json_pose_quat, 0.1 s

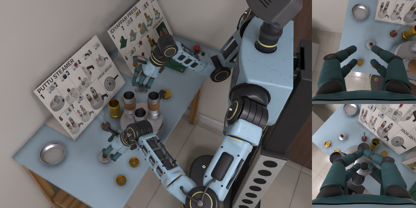R 490 -5 1043, 49 24 -84, 43 -90 0, 0, tips 19 -7 130, 19 6 130, -19 16 131, -19 -16 131. L 510 280 980, 56 -6 -83, -12 -99 0, 32, tips 19 24 131, 19 -24 131, -19 -24 131, -19 24 131. Base. Camera 186 820 2022, 16 -59 -79, -96 -26 0
{"right": {"position": [0.490, -0.005, 1.043], "rotation": [0.066, -0.934, -0.213, -0.278], "gripper": 0.000, "thumb": [0.019, -0.007, 0.130], "index": [0.019, 0.006, 0.130], "middle": [-0.019, 0.016, 0.131], "ring": [-0.019, -0.016, 0.131]}, "left": {"position": [0.510, 0.280, 0.980], "rotation": [0.017, 0.954, -0.055, 0.294], "gripper": 0.032, "thumb": [0.019, 0.024, 0.131], "index": [0.019, -0.024, 0.131], "middle": [-0.019, -0.024, 0.131], "ring": [-0.019, 0.024, 0.131]}, "base": [0.000, 0.000, 0.000]}

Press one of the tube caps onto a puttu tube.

{"right": {"position": [0.503, 0.001, 1.041], "thumb": [0.019, -0.006, 0.129], "index": [0.019, 0.004, 0.129], "middle": [-0.019, 0.011, 0.130], "ring": [-0.019, -0.011, 0.129]}, "left": {"middle": [-0.019, -0.025, 0.131]}}
